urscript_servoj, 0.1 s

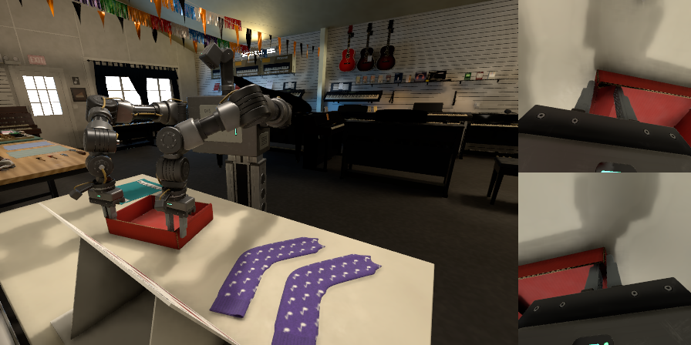R joints 98 17 -118 78 -67 12 -30, 596 -186 841, 1 0 -100, 4 -100 0, 9. L joints 100 9 -119 80 -60 16 -15, 583 92 853, 1 -8 -100, 4 -100 8, 35. Torso joints 687. Base. Camera 1098 591 1254, -88 -37 -30, -38 92 -2
servoj([1.7057, 0.2923, -2.0510, 1.3675, -1.1624, 0.2060, -0.5200]) # right
rq_move(235) # right
servoj([1.7440, 0.1536, -2.0721, 1.3915, -1.0477, 0.2716, -0.2596]) # left
rq_move(174) # left
set_torso([0.687])
set_base([0.000, 0.000, 0.0000])

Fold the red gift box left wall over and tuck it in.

servoj([1.6924, 0.2882, -2.0565, 1.3476, -1.1551, 0.2161, -0.5334]) # right
rq_move(255) # right
servoj([1.7297, 0.1416, -2.0835, 1.3712, -1.0439, 0.2672, -0.2669]) # left
rq_move(192) # left
set_base([0.000, 0.000, -0.0001])
